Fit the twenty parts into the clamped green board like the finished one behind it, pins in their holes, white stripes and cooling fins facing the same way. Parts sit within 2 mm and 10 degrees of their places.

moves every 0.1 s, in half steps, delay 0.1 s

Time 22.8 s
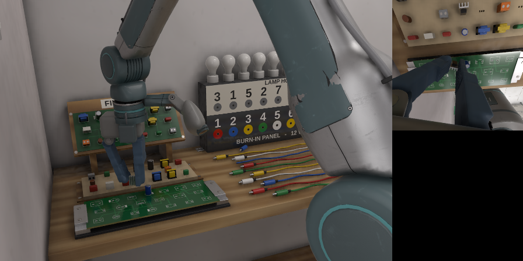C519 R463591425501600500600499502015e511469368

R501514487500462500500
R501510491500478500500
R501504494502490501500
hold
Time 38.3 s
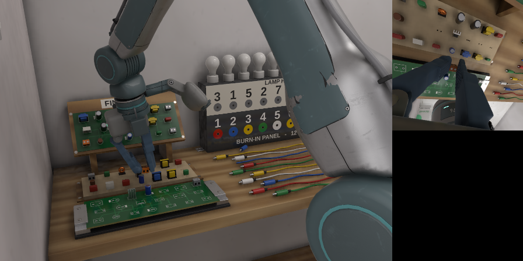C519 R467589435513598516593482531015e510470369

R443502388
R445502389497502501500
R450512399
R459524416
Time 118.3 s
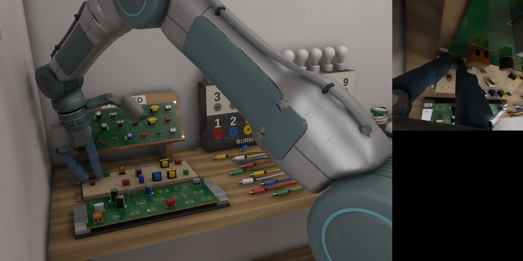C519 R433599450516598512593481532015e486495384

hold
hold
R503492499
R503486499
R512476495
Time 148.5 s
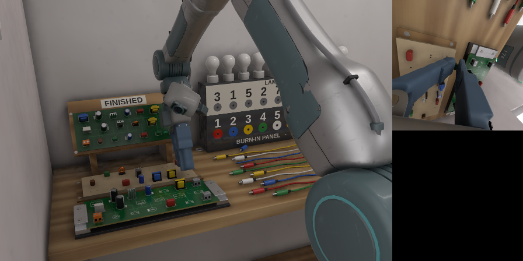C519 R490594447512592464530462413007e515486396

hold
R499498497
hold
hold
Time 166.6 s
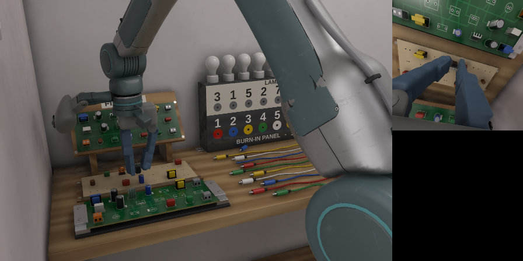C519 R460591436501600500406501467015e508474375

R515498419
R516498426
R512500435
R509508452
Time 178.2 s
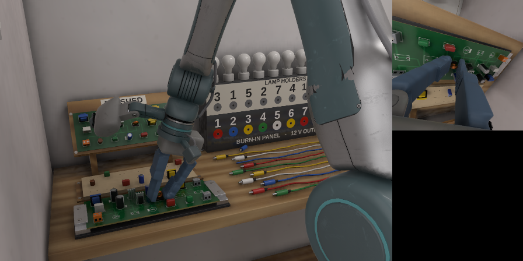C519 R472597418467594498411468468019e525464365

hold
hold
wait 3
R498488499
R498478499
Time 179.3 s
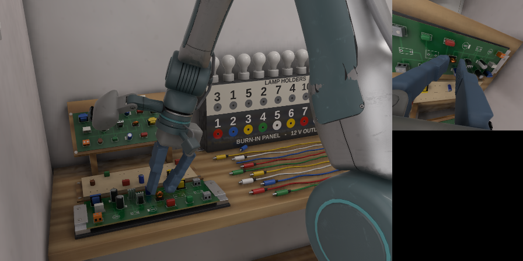C519 R473592420469595498410470468020e525463363

R516502604501500466500
R517508605502500464500
R517510586503500471500
R511512560503500479500
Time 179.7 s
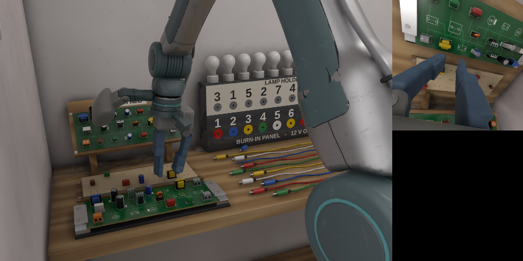C519 R476592439490600499406490467026e519469374

R508508530502500489500
R501502510
hold
hold
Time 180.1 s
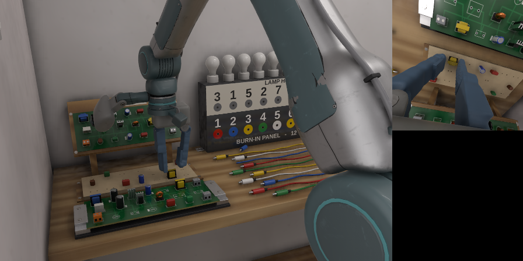C519 R477594447500600499405500467026e516474380

hold
hold
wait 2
R501506498
R501514498
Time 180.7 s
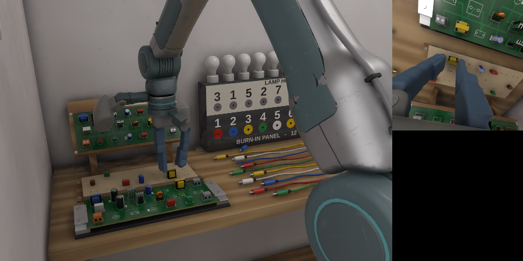C519 R477594447500600499406500467026e516474380

R501520498
R501518498
R501514498
R501510498
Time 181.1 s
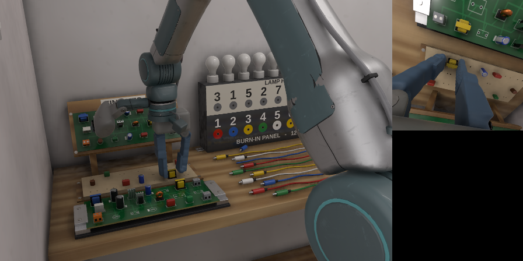C519 R477598447500600499406500467026e515475382

hold
R502502497
hold
R501498498501500498488
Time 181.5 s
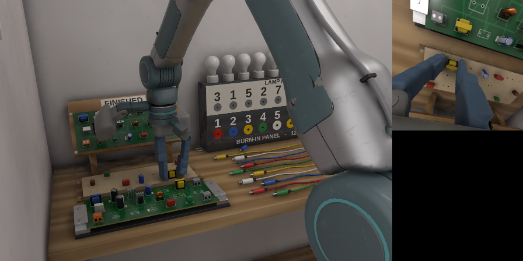C519 R477599447500600499406500467026e515476382

hold
hold
hold
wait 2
R501498498500500500490
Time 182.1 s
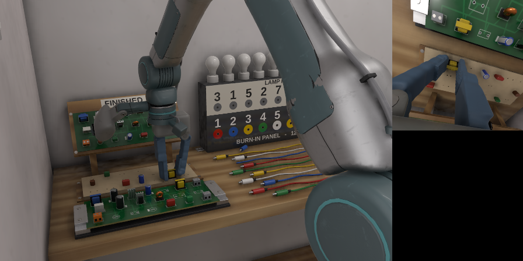C519 R477599447501600500405501467021e514476382

hold
hold
R501486498
R503474495
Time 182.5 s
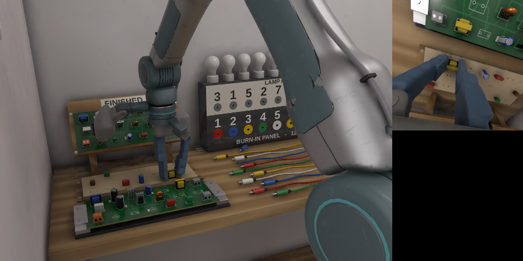C519 R477599447501600500405501467021e514476382

R504460481
R510454464
R513462443
R516474428
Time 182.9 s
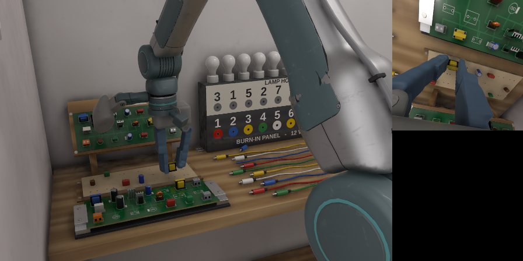C519 R479592443501600500406501467021e517472378

R518490422
R518498422
R518512429
R515522439
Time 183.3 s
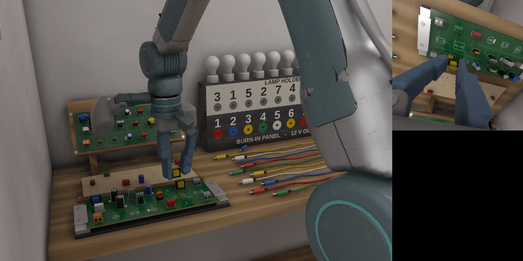C519 R482590428501600500406501467021e520466367

R509526461
R504522481
R503512495
hold
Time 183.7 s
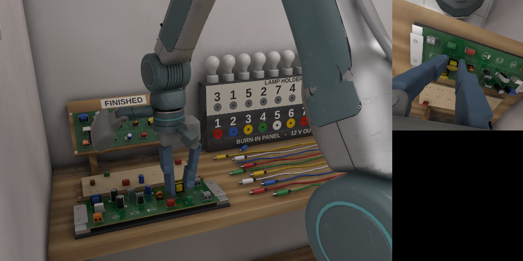C519 R483595421501600500406501467021e521464365

hold
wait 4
R501500498
R501502498
R501504498
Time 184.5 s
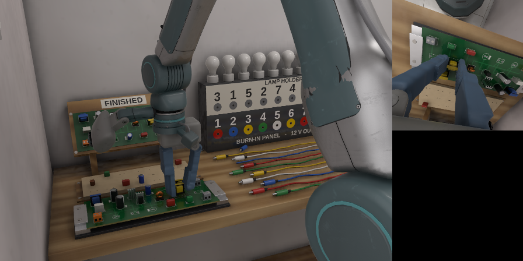C519 R483596421501600500406501467021e521465365

R501506498
R501504498
hold
hold
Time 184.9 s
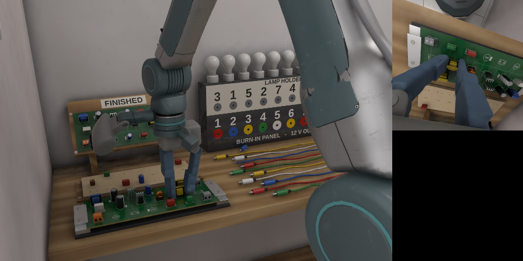C519 R483597421501600500406501467021e520465366

R501500498500500500510
R501502498500500500505
hold
hold
hold
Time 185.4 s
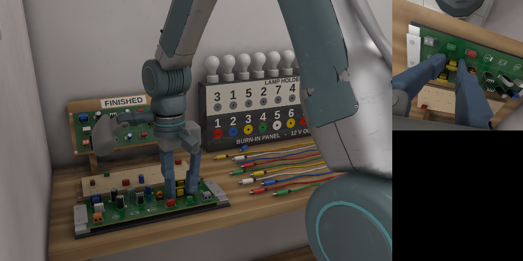C519 R483598421501600499406501467026e520465366

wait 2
R498492499
R498486499
R498478499
R501474498
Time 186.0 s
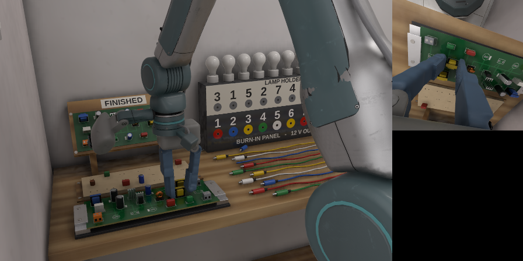C519 R483596421501600500406501467026e520465366

R501474505
R500478516501500503497
R498486538500500504500
R498492563498500508500
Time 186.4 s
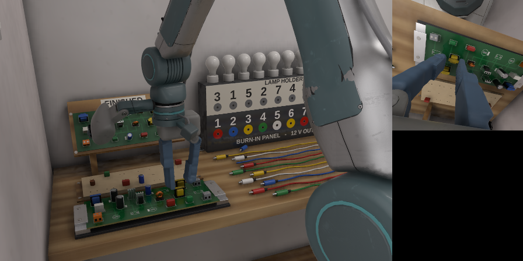C519 R483592423500600500406500467025e522464364

R497496589497500510500
R496498602496500511500
R495498608496500511500
R495498608496500511500
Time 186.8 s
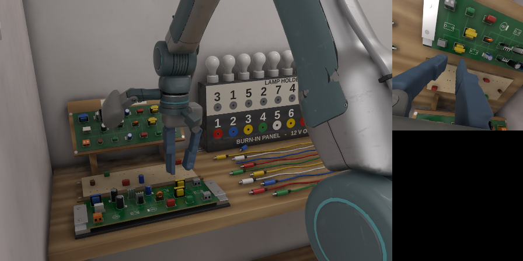C519 R482591441493600497406493467023e521469374

R494504601497500512500
R496510590498500511500
R496516567499500509500
R498514543
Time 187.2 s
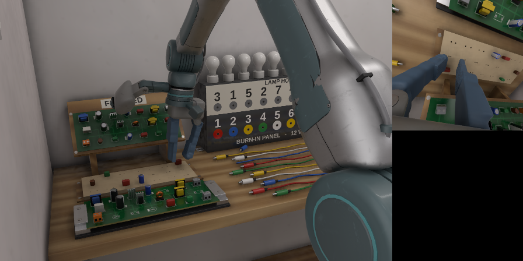C519 R481593461486599493407484468023e521478388

R499508518
hold
R499498497
hold
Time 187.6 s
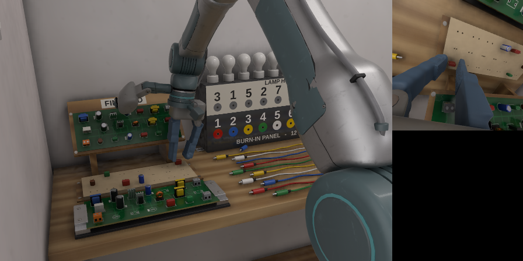C519 R481595465484599494407483468023e521482393

hold
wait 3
R499504497
R499512497
R499516497
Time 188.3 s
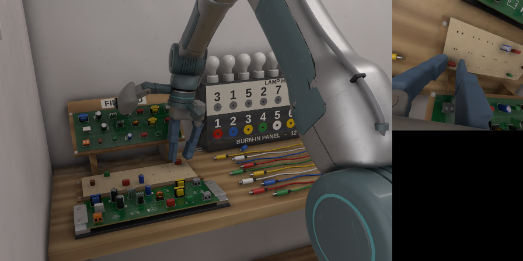C519 R481595465484599494407483468023e521482393

R501512498
R501508498
hold
R499500497
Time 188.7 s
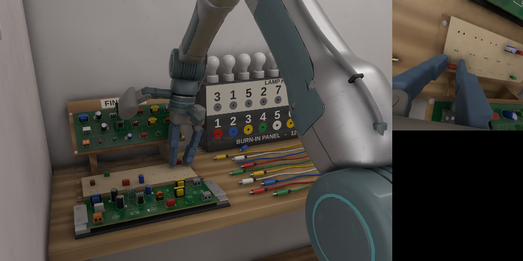C519 R481598465484599494407483468023e520483394

hold
R499498497500500500487
hold
hold
hold
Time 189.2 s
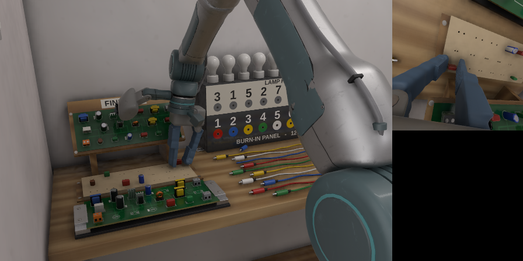C519 R481599465484599494407483468018e520484394

hold
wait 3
R499486497
R501474494
R506462478
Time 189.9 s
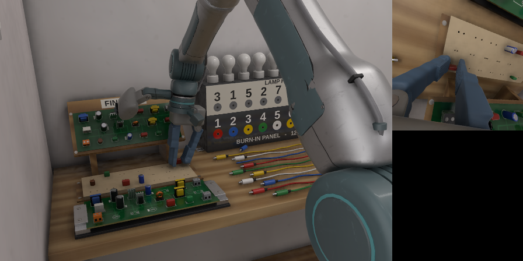C519 R481597465484599494407483468017e520483394

R513462459
R521468433
R527482414
R531492400
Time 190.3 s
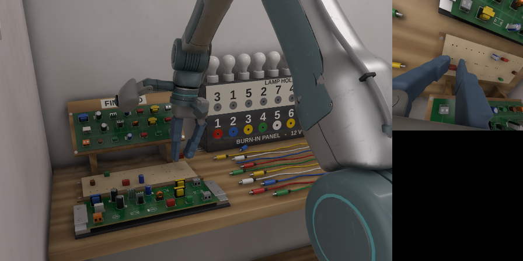C519 R484591456484599494407483468017e523477387

R533498396
R534498395
R534500399
R528506412
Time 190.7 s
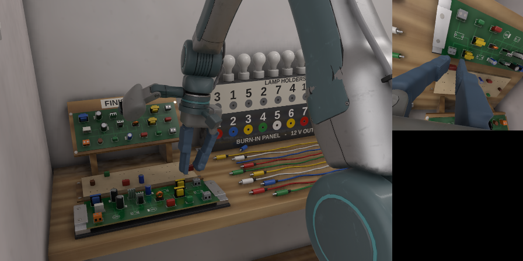C519 R490591436484599494407483468017e527467374

R522514431
R513518459
R506516478
R502510492
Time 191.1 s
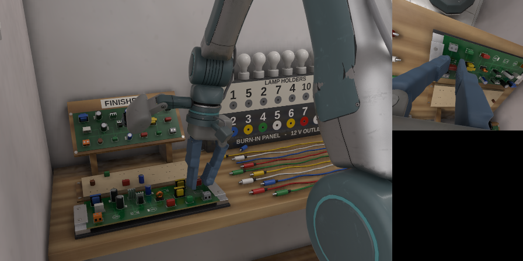C519 R494594424484599494407483468017e530463366

hold
hold
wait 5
R499502497
R499506497
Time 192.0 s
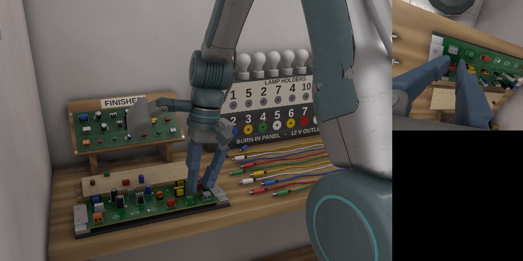C519 R494595424484599494407483468017e529463367

R499508497
R501504498
hold
hold
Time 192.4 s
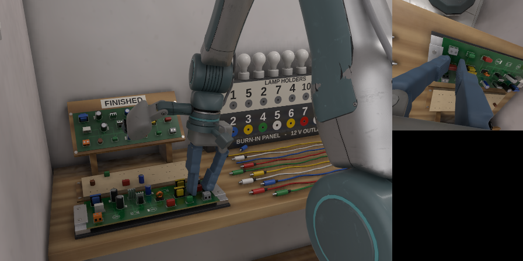C519 R494597424484599494407483468017e529464368

hold
R501500498500500500510
R501500498500500500504
hold
R499498497
hold
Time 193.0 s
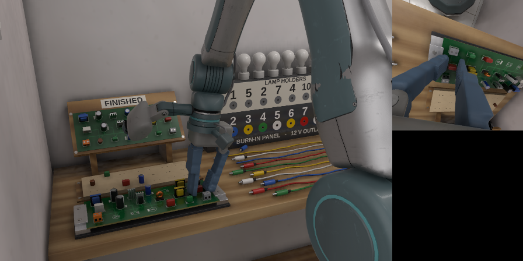C519 R494597424484599494407483468021e529464368

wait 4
R498494499
R498486499
R498478499
R497474498
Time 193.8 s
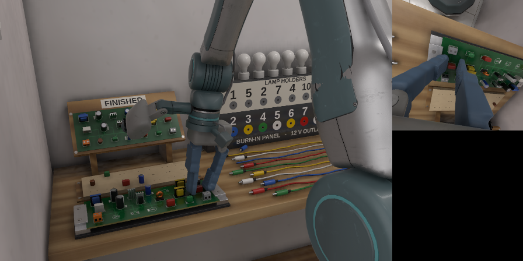C519 R494596424484599494407483468021e529464368

R485474505501500503500
R469478514500500504495
R443484527500500507500
R420492537501500510500
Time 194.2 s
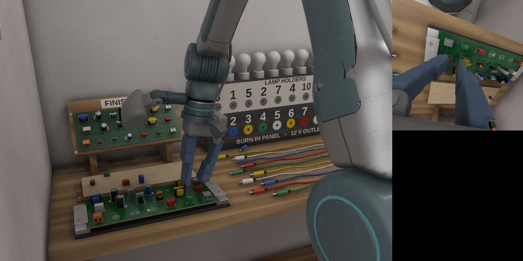C519 R489591426482598494407481468021e529463366

R402496545503502511500
R392496550502502513500
R386496552503502515500
R387496554503502515500
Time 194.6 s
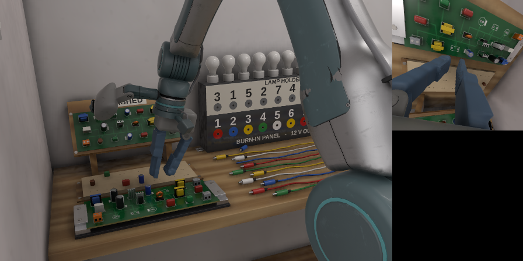C519 R470591435476597495409475468016e522468372

R388496553503502515500
R389498551503502515500
R401504546502502513500
R417508539503502511500
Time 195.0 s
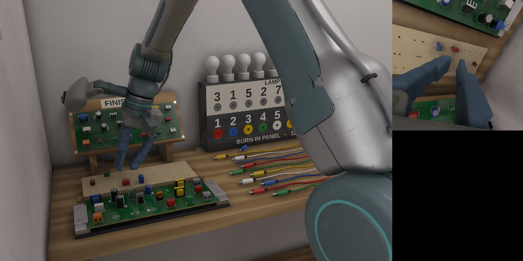C519 R448591446467594496411467469016e513476381

R442512528502502508500
R465512517502500508500
R484508507
R496500502
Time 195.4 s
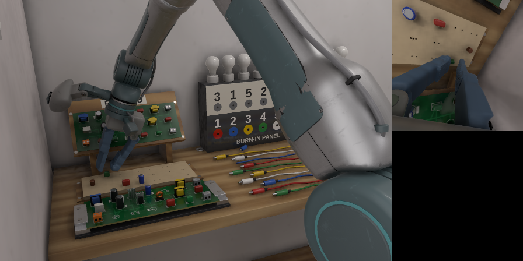C519 R437594451462593496412463469016e506483386

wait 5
R501498498
hold
hold
R501508498
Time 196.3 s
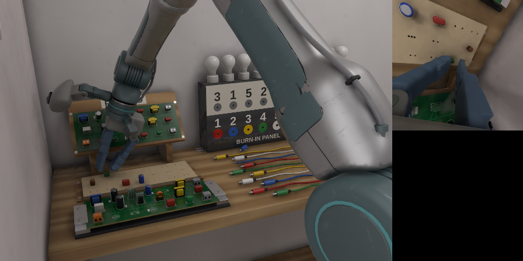C519 R437594451462592497413463469016e506483387

R501516498500502500500
R501518498
R501512498
R503506499
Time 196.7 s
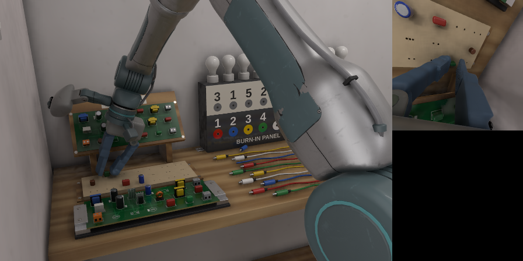C519 R437597451462592497412463470016e506484388

R503504499
hold
hold
R501496498500500500493
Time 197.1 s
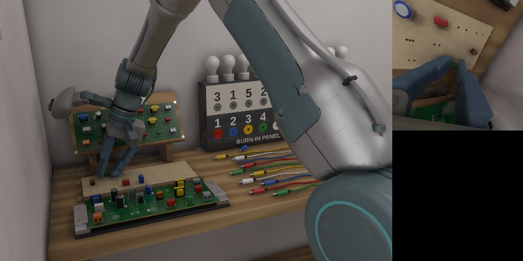C519 R437598451462592497412463470016e505485388

hold
R501498498
hold
hold
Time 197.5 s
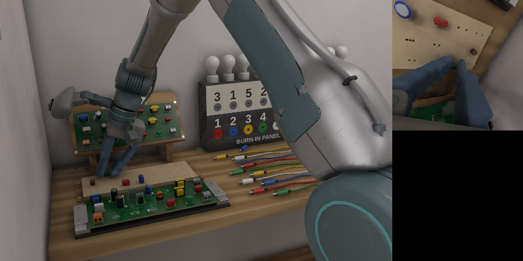C519 R437598451462592497412463470013e505484388

R501498498500500500495
R501498498500500500504
hold
hold
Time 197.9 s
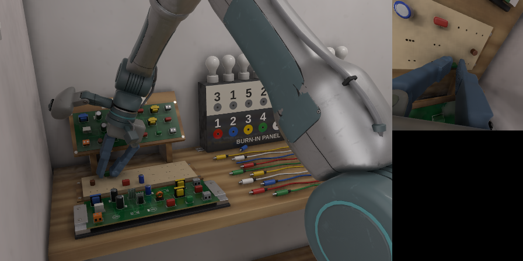C519 R437598451462592497412463470013e505485388

hold
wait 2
R499486497
R502472492
R512458475
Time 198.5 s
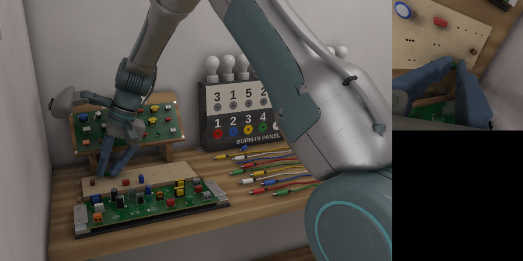C519 R437597451462592497412463470013e506484388

R527454453
R543460423
R555474398
R562488381498498499500
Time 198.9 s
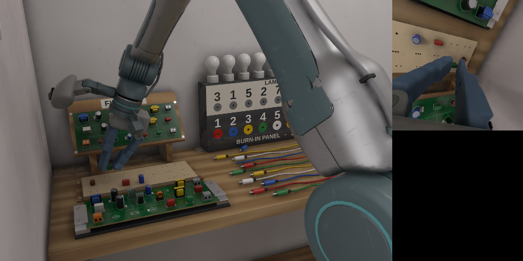C519 R443589440461592498412462470013e510476380

R566496379
R566500379
R563504384
R551514405
